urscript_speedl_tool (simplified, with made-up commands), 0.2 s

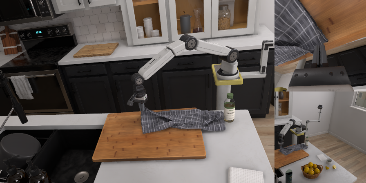R -88 729 1082, -1 100 -1, -90 -1 43, 1. Camera 819, -8 49 87, 99 16 0

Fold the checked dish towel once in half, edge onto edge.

speedl(in_tool([-0.028, 0.023, 0.065, 0.06, -0.05, -0.21]), a=5)
rq_move(255)
